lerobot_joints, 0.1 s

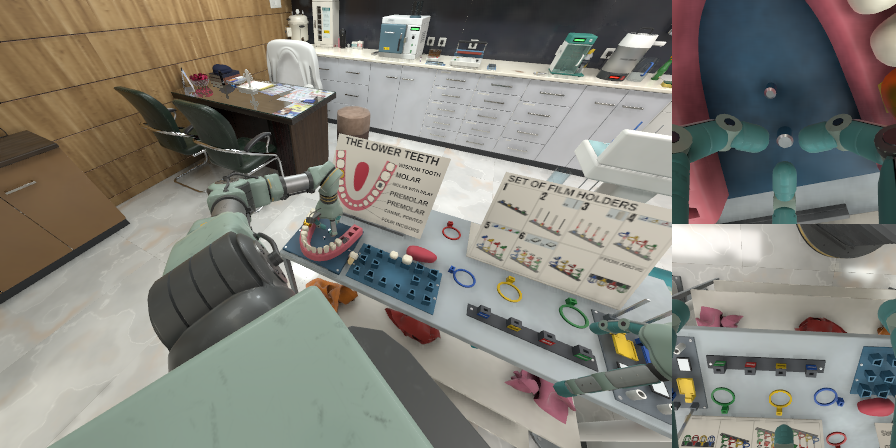R joints 92 33 -81 114 -126 121 130, 436 -119 256, 0 0 -100, 0 100 0, 142, tips 0 -82 147, 71 41 147, -71 41 147. L joints 16 68 -23 87 -142 100 108, 386 552 17, 0 0 -100, -68 74 0, 25, tips 0 20 133, 18 -10 133, -18 -10 133. Torso joints 451. Base. Head 54 46. Camera 72 68 646, 40 56 -72, 81 -58 0
{"right_j1.pos": 92.2, "right_j2.pos": 32.8, "right_j3.pos": -81.4, "right_j4.pos": 114.0, "right_j5.pos": -126.0, "right_j6.pos": 121.3, "right_j7.pos": 130.2, "right_grip.pos": 100, "right_thumb_x.pos": 0.0, "right_thumb_y.pos": -81.8, "right_thumb_z.pos": 146.7, "right_index_x.pos": 70.7, "right_index_y.pos": 40.8, "right_index_z.pos": 146.7, "right_middle_x.pos": -70.7, "right_middle_y.pos": 40.8, "right_middle_z.pos": 146.7, "left_j1.pos": 15.6, "left_j2.pos": 67.9, "left_j3.pos": -23.0, "left_j4.pos": 87.3, "left_j5.pos": -141.9, "left_j6.pos": 99.9, "left_j7.pos": 107.7, "left_grip.pos": 18, "left_thumb_x.pos": 0.0, "left_thumb_y.pos": 20.3, "left_thumb_z.pos": 132.9, "left_index_x.pos": 17.9, "left_index_y.pos": -10.3, "left_index_z.pos": 133.1, "left_middle_x.pos": -18.2, "left_middle_y.pos": -10.0, "left_middle_z.pos": 133.2, "t1.pos": 451.1, "forward.pos": 0.0, "left.pos": 0.0, "turn_left.pos": 0.0, "pan.pos": 54.5, "tilt.pos": 46.0}

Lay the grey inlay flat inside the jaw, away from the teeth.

{"right_j1.pos": 92.2, "right_j2.pos": 32.8, "right_j3.pos": -81.4, "right_j4.pos": 114.0, "right_j5.pos": -126.0, "right_j6.pos": 121.3, "right_j7.pos": 130.2, "right_grip.pos": 100, "right_thumb_x.pos": 0.0, "right_thumb_y.pos": -81.8, "right_thumb_z.pos": 146.7, "right_index_x.pos": 70.7, "right_index_y.pos": 40.8, "right_index_z.pos": 146.8, "right_middle_x.pos": -70.7, "right_middle_y.pos": 40.8, "right_middle_z.pos": 146.8, "left_j1.pos": 21.1, "left_j2.pos": 69.4, "left_j3.pos": -26.9, "left_j4.pos": 95.6, "left_j5.pos": -146.7, "left_j6.pos": 107.9, "left_j7.pos": 112.5, "left_grip.pos": 18, "left_thumb_x.pos": 0.0, "left_thumb_y.pos": 20.3, "left_thumb_z.pos": 132.9, "left_index_x.pos": 17.9, "left_index_y.pos": -10.4, "left_index_z.pos": 133.0, "left_middle_x.pos": -18.3, "left_middle_y.pos": -9.9, "left_middle_z.pos": 133.2, "t1.pos": 451.1, "forward.pos": 0.1, "left.pos": 0.0, "turn_left.pos": 0.0, "pan.pos": 54.4, "tilt.pos": 46.0}
